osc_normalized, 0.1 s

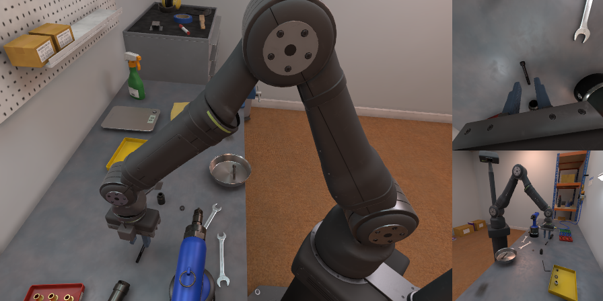R 389 369 65, 0 0 -100, -80 -60 0, 28. Camera 17 471 697, 52 -54 -66, -68 -73 7

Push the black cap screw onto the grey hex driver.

[0.008, 0.002, -0.044, 0.000, 0.000, 0.000, 0.48]
